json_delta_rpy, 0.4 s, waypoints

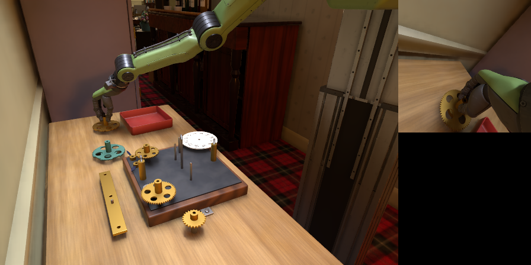R 502 -604 45, 2 -5 -100, 43 -90 5, 6, tips 15 35 124, 25 57 126, 6 56 125, -10 40 63. Base. Camera 755 314 430, -53 -72 -44, -81 59 1

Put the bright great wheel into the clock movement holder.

{"arm": {"position": {"x": -0.1, "y": 4.3, "z": 19.1}, "rotation": {"roll": 0.1, "pitch": 0.1, "yaw": -2.5}, "grip": 0.00, "thumb": {"thumb_x": 1.0, "thumb_y": 12.9, "thumb_z": -4.3}, "index": {"index_x": -1.7, "index_y": -7.5, "index_z": -3.0}, "middle": {"middle_x": -0.1, "middle_y": -5.0, "middle_z": -2.9}, "ring": {"ring_x": 0.0, "ring_y": 0.0, "ring_z": -4.1}}, "base": {"forward": -0.1, "left": 0.0, "turn_left": 0.0}}
